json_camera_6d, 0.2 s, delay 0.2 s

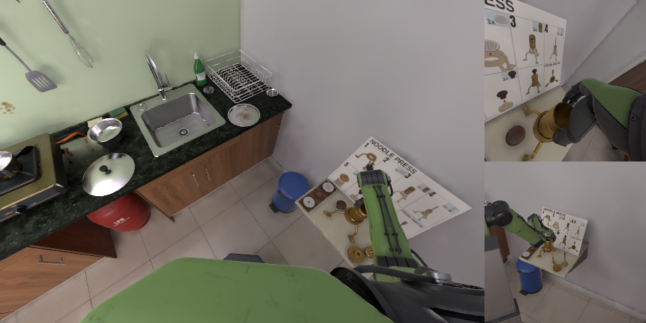R 510 199 742, -6 51 86, 86 47 -22, 62, tips 15 8 124, 24 85 125, 6 85 125, -10 40 65. Base. Camera 918, 0 -54 -84
{"arm": {"position": [0.510, 0.199, 0.742], "rotation": [0.511, -0.725, 0.462, 0.857, 0.467, -0.217], "gripper": 0.062, "thumb": [0.015, 0.008, 0.124], "index": [0.024, 0.085, 0.125], "middle": [0.006, 0.085, 0.125], "ring": [-0.010, 0.040, 0.065]}, "base": [0.000, 0.000, 0.000]}

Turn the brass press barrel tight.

{"arm": {"position": [0.510, 0.197, 0.745], "rotation": [-0.305, -0.802, 0.513, 0.952, -0.261, 0.158], "gripper": 0.060, "thumb": [0.015, 0.011, 0.124], "index": [0.024, 0.082, 0.125], "middle": [0.006, 0.083, 0.125], "ring": [-0.010, 0.040, 0.065]}, "base": [0.000, 0.000, 0.000]}
